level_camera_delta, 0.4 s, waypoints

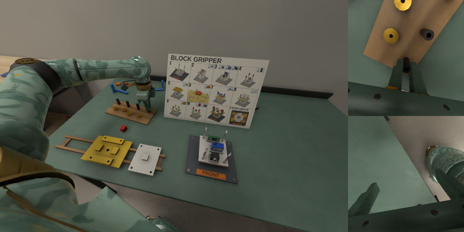R 438 247 -9, 0 100 1, -52 1 -85, 110. L -134 405 456, 0 100 0, 5 0 100, 13. Base. Head 29 46. Camera 445, 0 72 70, 100 0 0

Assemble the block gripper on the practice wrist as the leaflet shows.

R500500500 L514447490500501500487 E500500
